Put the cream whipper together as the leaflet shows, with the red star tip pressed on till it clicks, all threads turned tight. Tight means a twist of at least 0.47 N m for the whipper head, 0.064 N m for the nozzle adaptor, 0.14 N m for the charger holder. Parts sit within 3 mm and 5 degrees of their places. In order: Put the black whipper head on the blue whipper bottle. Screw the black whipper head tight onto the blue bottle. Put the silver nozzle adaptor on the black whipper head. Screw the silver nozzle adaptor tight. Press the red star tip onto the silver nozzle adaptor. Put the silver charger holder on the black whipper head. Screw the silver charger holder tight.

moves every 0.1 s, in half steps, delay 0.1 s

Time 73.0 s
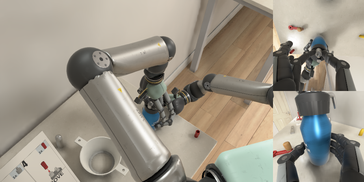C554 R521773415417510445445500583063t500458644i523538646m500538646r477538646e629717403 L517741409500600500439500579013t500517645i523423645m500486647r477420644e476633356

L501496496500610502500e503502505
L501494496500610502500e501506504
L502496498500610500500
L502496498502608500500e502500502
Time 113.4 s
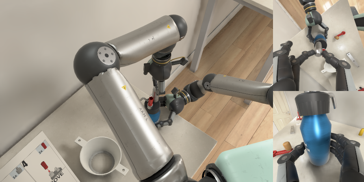C554 R521773415417511445445500583063t500458644i523537646m500538646r477538646e629717403 L522726415500600500521500402018t500518644i523422645m500482646r477422645e479631358

L502506498
L500504498
hold
hold
L500504498500518500500
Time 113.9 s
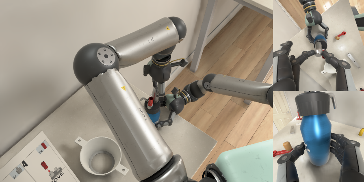C554 R521773415417511445445500583063t500458644i523537646m500538646r477538646e629717403 L522727415500600500521500402018t500518644i523422645m500482646r477422645e479632358

L500504498500540500500
L500504498500570500500e514486500
L500504498502596500500
L500504498502606502500
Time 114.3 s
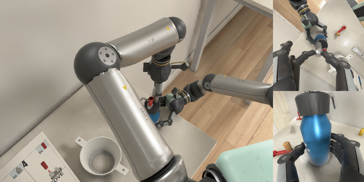C554 R521773415417511445445500583063t500458644i523538646m500538646r477538646e629717403 L522727415501600500483500401018t500519644i523422645m500483646r477422645e481629357

L498504498500610502500e518480501
L500504498500610500500
L500504498500614500500
L500502498502612500500e508498503
